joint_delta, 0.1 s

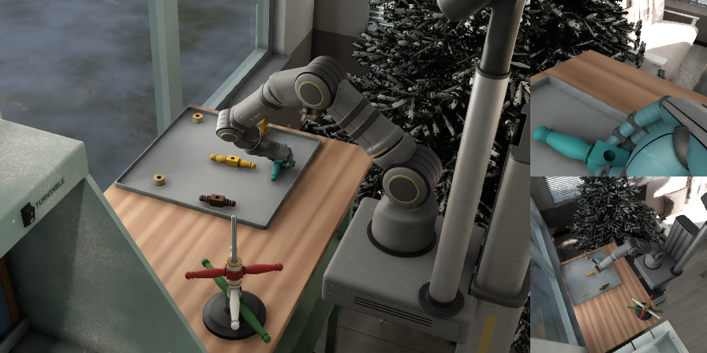R joints 5 47 -8 90 148 -72 11, 428 -208 23, 15 -53 -84, -99 -14 -9, 16, tips 13 26 103, 18 53 105, 4 55 105. Torso joints 570. Base. Camera -125 1257 1149, 30 -74 -60, -92 -39 2

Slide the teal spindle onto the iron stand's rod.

R501493500500500495495485t503523491i499485494m500493497
